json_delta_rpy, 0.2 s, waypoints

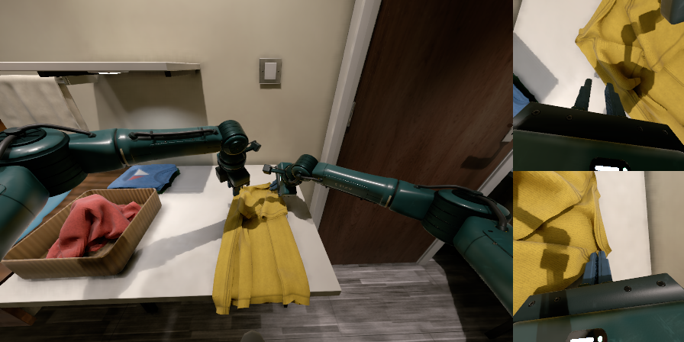R 653 -78 28, 57 34 -75, 78 5 62, 3. L 559 63 97, 34 8 -94, -79 -51 -33, 25. Base. Head -1 31. Camera 119 -2 429, 85 -2 -52, -2 -100 0

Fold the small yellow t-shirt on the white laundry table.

{"right": {"position": {"x": 0.2, "y": 0.1, "z": -0.4}, "rotation": {"roll": -0.1, "pitch": 0.0, "yaw": 0.0}, "grip": 0.01}, "left": {"position": {"x": -21.2, "y": 0.3, "z": 1.3}, "rotation": {"roll": -1.2, "pitch": 3.6, "yaw": 7.0}, "grip": 0.22}, "base": {"forward": 0.2, "left": 0.1, "turn_left": 0.0}}
